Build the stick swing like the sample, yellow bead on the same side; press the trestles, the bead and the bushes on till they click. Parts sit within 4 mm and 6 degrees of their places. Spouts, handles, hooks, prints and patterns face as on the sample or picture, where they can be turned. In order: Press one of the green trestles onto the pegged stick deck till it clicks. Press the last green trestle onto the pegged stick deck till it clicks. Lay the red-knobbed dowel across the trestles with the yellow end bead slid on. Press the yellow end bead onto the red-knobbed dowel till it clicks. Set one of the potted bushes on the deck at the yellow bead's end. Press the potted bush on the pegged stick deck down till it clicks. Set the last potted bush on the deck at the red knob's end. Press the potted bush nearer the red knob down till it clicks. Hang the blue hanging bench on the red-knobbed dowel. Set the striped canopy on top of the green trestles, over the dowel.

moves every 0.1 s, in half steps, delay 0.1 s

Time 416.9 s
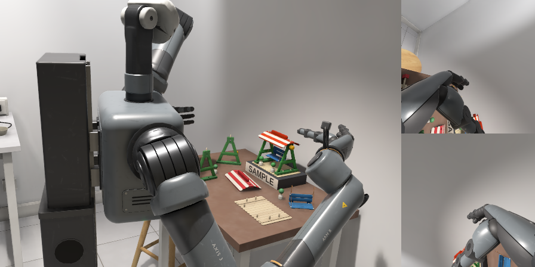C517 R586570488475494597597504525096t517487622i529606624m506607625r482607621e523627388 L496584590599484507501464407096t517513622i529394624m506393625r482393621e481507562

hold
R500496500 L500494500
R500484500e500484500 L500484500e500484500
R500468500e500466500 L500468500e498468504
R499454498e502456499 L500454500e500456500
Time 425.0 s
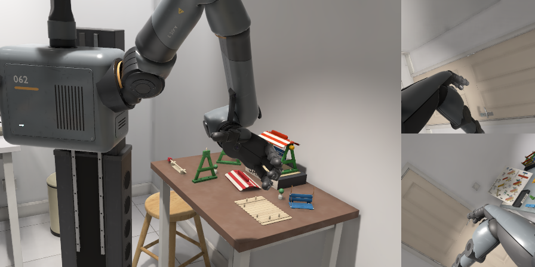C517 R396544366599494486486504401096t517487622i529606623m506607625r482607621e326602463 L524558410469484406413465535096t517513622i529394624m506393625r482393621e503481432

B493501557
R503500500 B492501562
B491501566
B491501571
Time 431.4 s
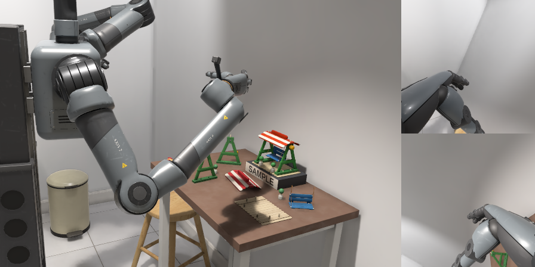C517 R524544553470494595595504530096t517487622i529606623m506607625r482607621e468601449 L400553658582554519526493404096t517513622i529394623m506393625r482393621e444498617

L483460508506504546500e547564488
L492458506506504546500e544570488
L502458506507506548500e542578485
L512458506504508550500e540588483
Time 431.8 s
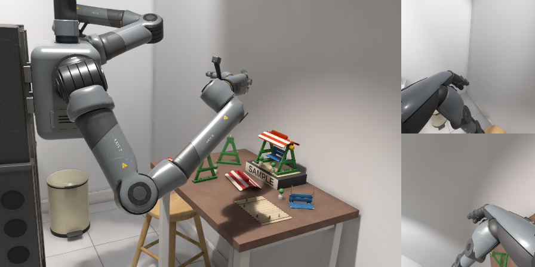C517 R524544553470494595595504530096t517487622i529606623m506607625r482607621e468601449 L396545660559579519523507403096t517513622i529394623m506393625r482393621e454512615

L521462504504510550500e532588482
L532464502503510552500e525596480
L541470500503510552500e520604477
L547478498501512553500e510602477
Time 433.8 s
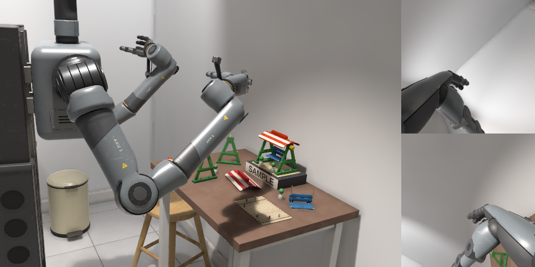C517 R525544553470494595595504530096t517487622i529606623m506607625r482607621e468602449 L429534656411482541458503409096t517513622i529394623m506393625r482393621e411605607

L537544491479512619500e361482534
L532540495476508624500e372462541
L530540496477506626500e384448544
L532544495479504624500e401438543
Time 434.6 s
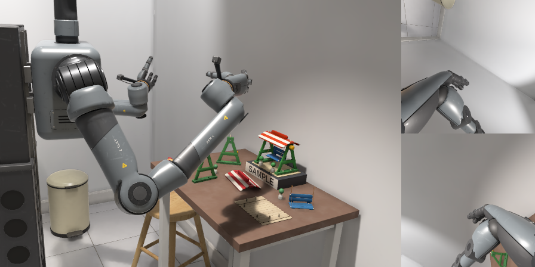C517 R525544553470494595595504530096t517487622i529606623m506607625r482607621e468602449 L449555655534434567523437426096t517513622i529394623m506393625r482393621e361586622

L503606523456502596500e475444523
L494592528450498565500e491468515
L491576527447492540500e502488509
L490566523446488522500e508502504
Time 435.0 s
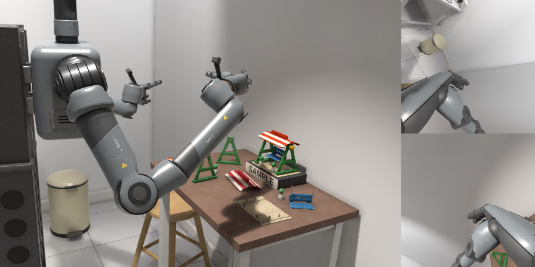C517 R524544553470494595595504530096t517487622i529606623m506607625r482607621e468602449 L450578660561491579561442446096t517513622i529394623m506393625r482393621e355574627

L493558513445488511500e511508501
L495552504443488502500e511512501
L499548493442486495500e514514502
L503546482443482486500e516514500
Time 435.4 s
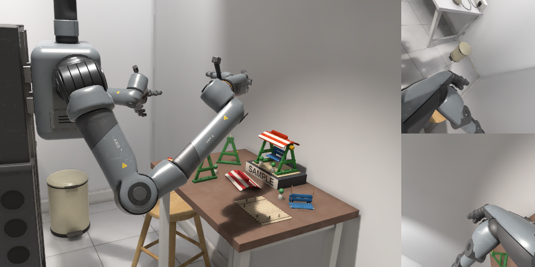C517 R524544553470494595595504530096t517487622i529606624m506607625r482607621e468602449 L449592662554528579568429478096t517513622i529394623m506393625r482393621e357575628

L508542475444472475500e516512500
L512536473444458462500e513510500
L513530474451446455500e507508499
L512524480459440456500e504506499
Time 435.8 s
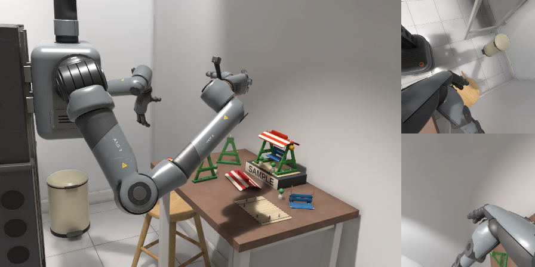C517 R524544553470494595595504530096t517487622i529606623m506607625r482607621e467601449 L451601657544548576548416525096t517513622i529394623m506393625r482393621e360577628

L513518484466438458500e502504499
L513514484468438459500e499502498
L513512484469438464500e499502498
L513510484468438467500e500502500
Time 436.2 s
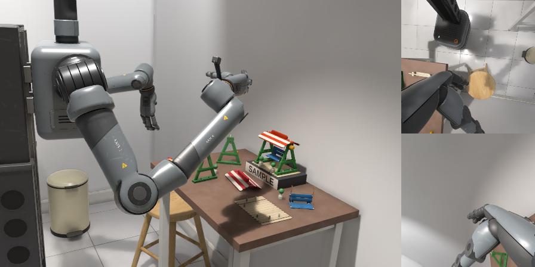C517 R525544553470494595595504530096t517487622i529606623m506607625r482607621e467602449 L453605653525557578501419559096t517513622i529394623m506393625r482393621e360578627

L515508483469438468500e499502498
L515508483469440471500e500502497
L516506482467442475500e499502498
L518504481466444476500e500500500
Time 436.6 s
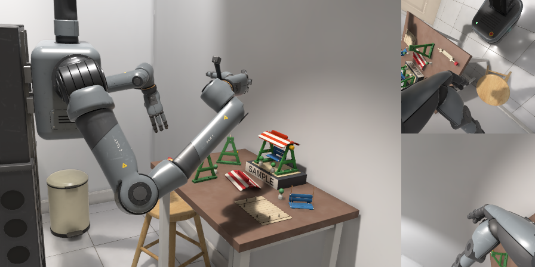C517 R524544553470494595595504530096t517487622i529606623m506607625r482607621e468602449 L455608649505572569455440566096t517513622i529394623m506393625r482393621e360579627

L519500479466446476500e499500498
L519498479465448479500e499502498
L521496481465448482500e499502498
L522494480463450483500e500502497
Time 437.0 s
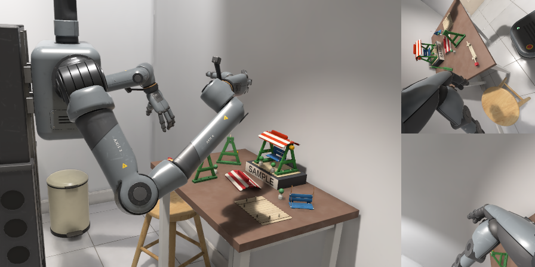C517 R524544553470494595595504530096t517487622i529606623m506607625r482607621e468602449 L459608644495588548422466553096t517513622i529394623m506393625r482393621e360579627

L522494480463454483500e498502497
L523492481465456485500e498504497
L523490481463458486500e500504497
L523490481463460486500e502504496
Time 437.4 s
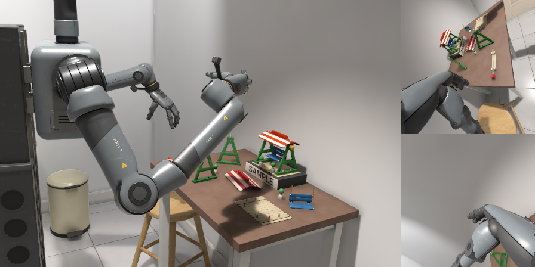C517 R524544553470494595595504530096t517487622i529606623m506607625r482607621e468602449 L465607639494598520405488529096t517513622i529394623m506393625r482393621e360580627

L523492481463462489500e498504497
L522490483464466490500e500504497
L523490484464468490500e499504496
L523490484465470492500e499504496
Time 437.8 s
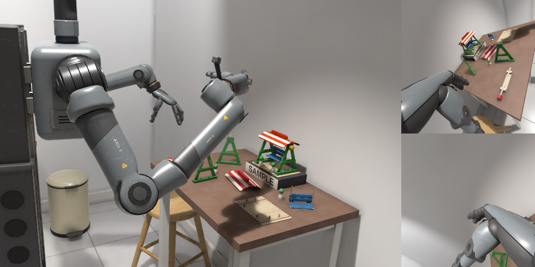C517 R524544553470494595595504530096t517487622i529606624m506607625r482607621e468602449 L470605634501600491400501503096t517513622i529394623m506393625r482393621e360580626

L520490484467472493500e499506496
L519492485468474492500e498506494
L518492488469476494500e498506494
L517492489471478495500e499506496
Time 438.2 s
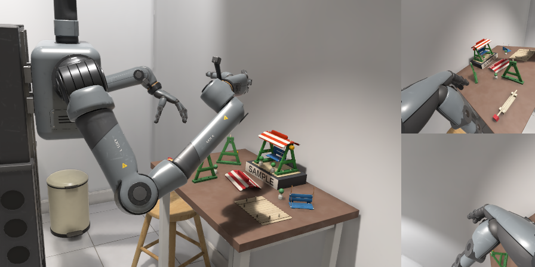C517 R525544553470494595595504530096t517487622i529606623m506607625r482607621e468602449 L475603630511594467402505482096t517513622i529394623m506393625r482393621e360581625

L515492490473480496500e499506496
L515492493476482496500e499506496
L512492493478486495500e499504496
L511494494481488495500e499504496
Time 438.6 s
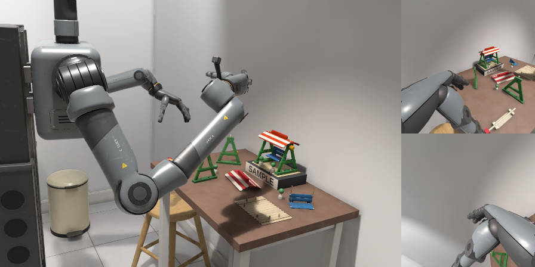C517 R524544553470494595595504530096t517487622i529606624m506607625r482607621e468602449 L479600628520585452406503467096t517513622i529394623m506393625r482393621e360582624

L509494495483488498500e499504496
L508494497486490498500e500502497
L506496498489494499500e499502498
L503498498493496498500
